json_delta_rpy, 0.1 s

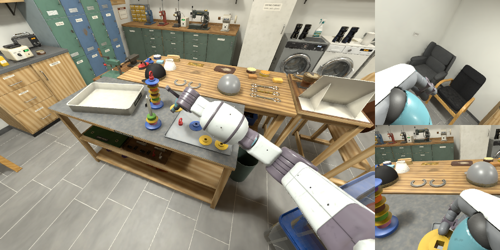R 819 35 186, 31 49 -82, 85 -52 1, 18, tips 25 31 134, 26 83 135, 9 56 81. L 498 492 620, 70 49 -52, 58 -82 0, 119, tips 21 14 152, 30 -130 154, 6 -130 154. Base. Head -2 45. Camera 158 -3 688, 71 -3 -70, -4 -100 0

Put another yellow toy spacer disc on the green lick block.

{"right": {"position": {"x": 7.8, "y": 15.9, "z": 15.6}, "rotation": {"roll": -0.2, "pitch": 0.1, "yaw": 4.0}, "grip": 0.02}}
